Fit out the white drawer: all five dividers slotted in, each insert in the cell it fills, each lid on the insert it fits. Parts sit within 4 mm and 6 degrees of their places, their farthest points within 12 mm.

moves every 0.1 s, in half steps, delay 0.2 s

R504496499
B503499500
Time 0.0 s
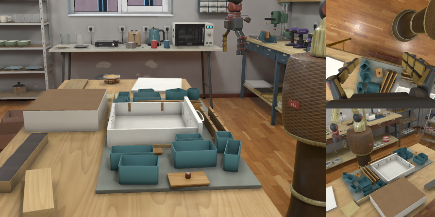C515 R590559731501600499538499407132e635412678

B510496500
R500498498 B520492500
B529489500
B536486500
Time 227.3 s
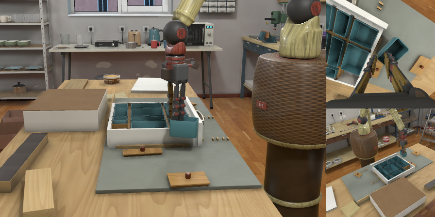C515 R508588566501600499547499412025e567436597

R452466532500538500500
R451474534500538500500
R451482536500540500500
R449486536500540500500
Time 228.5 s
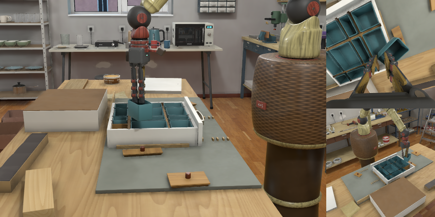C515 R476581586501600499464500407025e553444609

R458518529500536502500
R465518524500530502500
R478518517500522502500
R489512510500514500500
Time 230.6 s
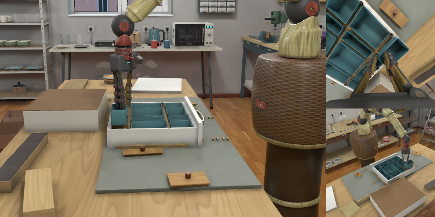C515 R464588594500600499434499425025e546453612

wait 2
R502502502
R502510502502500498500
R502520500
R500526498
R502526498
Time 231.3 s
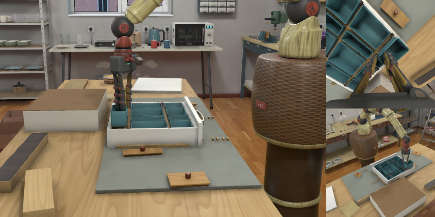C515 R464590594501600500434501425025e545455612

R504522499
R502510500
R502500502
hold
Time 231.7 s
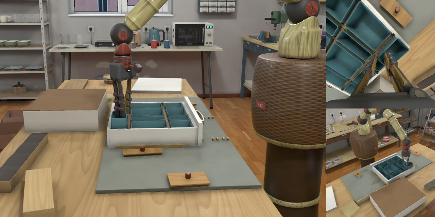C515 R464596593501600500434501425025e543458611

hold
R502510500
R502524500
R504536499
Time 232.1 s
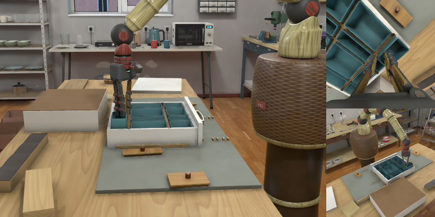C515 R464596593501600500434501425025e543459611

R502534500
R504528499
R504518501
R502506502
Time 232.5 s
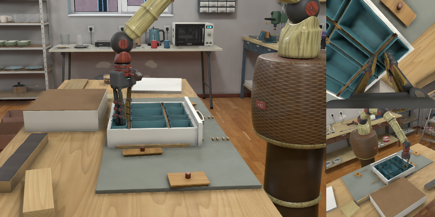C515 R464604593502600500434501425025e541464611

hold
hold
R502498500500498500510
R502498500500498500508
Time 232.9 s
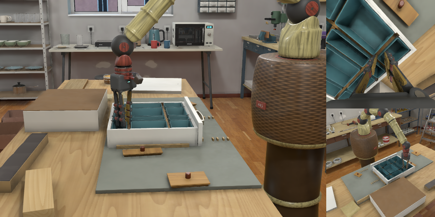C515 R464605593501600500434501425025e541465611

R504498499500500500500
hold
hold
R502498502
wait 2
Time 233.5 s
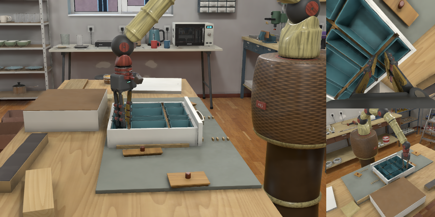C515 R464605593501600500434501425025e541465611

hold
hold
R502494502
R504478499
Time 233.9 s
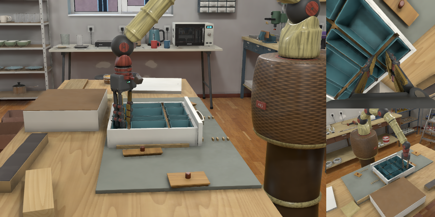C515 R464605593501600500434501425033e541465611

R505456495500500500496
R518434473
R535430448
R548442420500502502500
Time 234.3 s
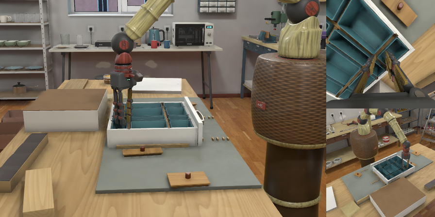C515 R464600592501600500434501425033e543459610

R556462404500502500500
R562482400
R559490398
R562498400500502498500
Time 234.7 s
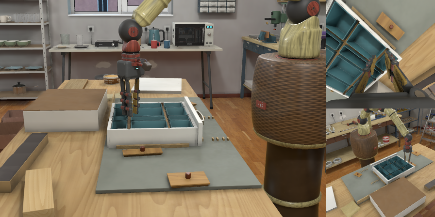C515 R474590576500600500434500425029e551451600

R562500400
R564508401
R562510402
R560514402498502500500
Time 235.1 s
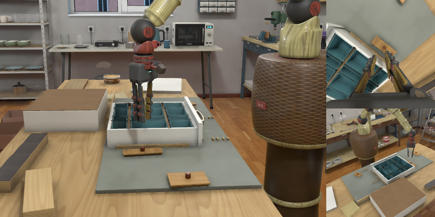C515 R487590554501600501433501426029e557450588

R558516402
R560518404
R560520404
R560524404
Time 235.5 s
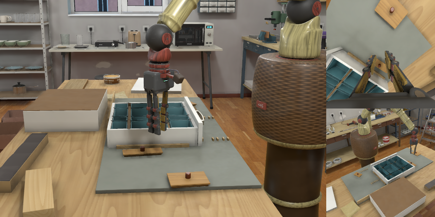C515 R499594533500600501432501427029e563453576

R558526404498502500500
R553528413
R545526426
R531522449
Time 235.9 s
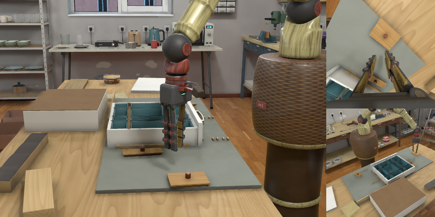C515 R511600512500600501432501427029e569460565

R520518471
R509508491
hold
hold
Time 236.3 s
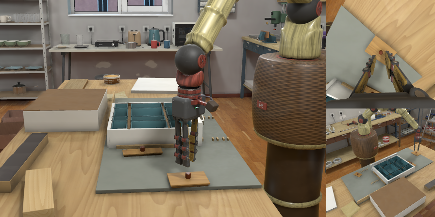C515 R517606502500600501431501427029e571465560

hold
R502498502
hold
R500498502
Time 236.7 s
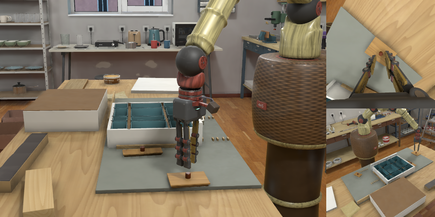C515 R517606502500600501431501427029e571465560

hold
hold
hold
hold
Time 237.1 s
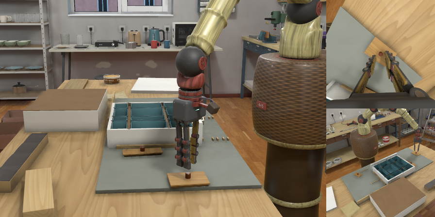C515 R517606502500600501432501427029e571465560

hold
hold
hold
hold
R501494504
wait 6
R500508502500502498500
R500522502
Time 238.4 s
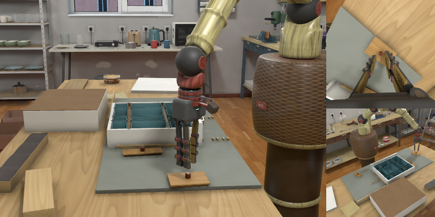C515 R516606502500600501432501427029e571465560

R501538504
R502542502
R503532504
R502518502
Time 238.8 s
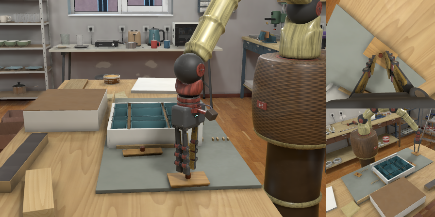C515 R516613502502600501431502428029e569471559

R500504502
R503500504498500500500
hold
R503498504500500500471
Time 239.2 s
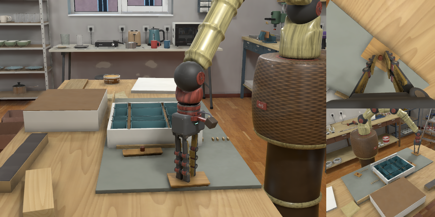C515 R516616502501600500431501428029e569473558

hold
hold
hold
hold
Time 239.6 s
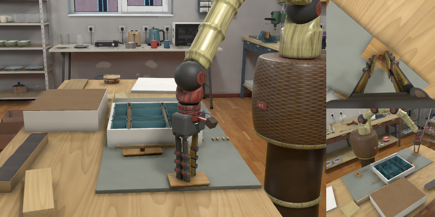C515 R516616502501600500431501428029e569473558

hold
hold
R500496502
hold
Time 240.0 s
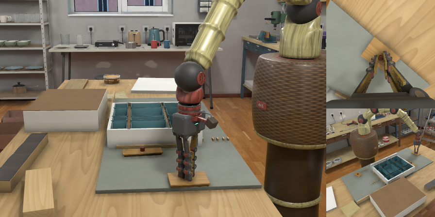C515 R517616503501600501431501428014e569473558

hold
hold
hold
R501478506498496500500
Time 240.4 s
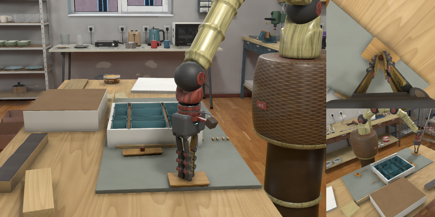C515 R517616502501600500431501428013e569473558

R500462514498492500500
R500442538500482500500
R500436567502474500500
R497436587500468500500
